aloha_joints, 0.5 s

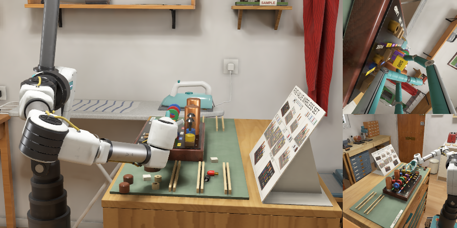R joints 91 71 -104 118 -10 43 78, 467 -32 113, -4 98 -19, 2 19 98, 53, tips 0 54 154, 21 7 204, -22 7 205. Torso joints 241. Base. Camera 610 -1574 527, -8 97 -23, 100 9 1
[1.591, 1.244, -1.819, 2.052, -0.178, 0.746, 1.366, 0.30, 0.000, 0.054, 0.154, 0.021, 0.007, 0.204, -0.022, 0.007, 0.205, 0.241, 0.000, 0.000, 0.000]

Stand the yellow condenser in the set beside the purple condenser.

[1.570, 1.269, -1.814, 2.082, -0.173, 0.701, 1.336, 0.22, 0.000, 0.053, 0.154, -0.002, 0.003, 0.198, 0.001, 0.003, 0.199, 0.241, 0.000, 0.000, 0.000]
